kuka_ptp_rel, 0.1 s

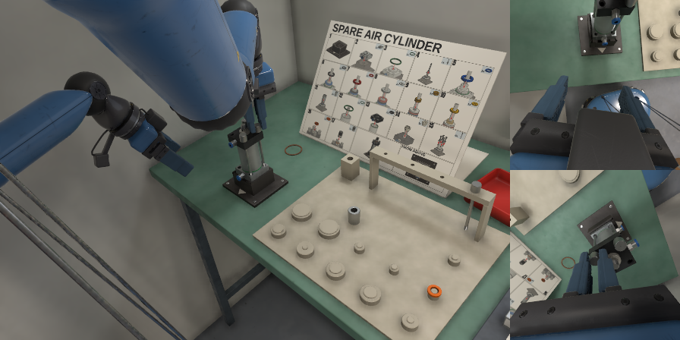R joints -38 33 59 0 -91 -22, 512 119 973, 0 0 -100, -86 51 0, 15. L joints 11 -29 121 18 -67 -37, 354 205 954, 46 -20 -86, -39 -92 0, 80. Torso joints 845. Base. Camera -8 -416 1431, 53 58 -61, 64 -75 -15

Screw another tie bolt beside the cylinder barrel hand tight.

R: PTP_REL {A1 -0.02, A2 0.00, A3 0.02, A4 -0.03, A5 -0.03, A6 12.47}
R: GRIP(9.7)
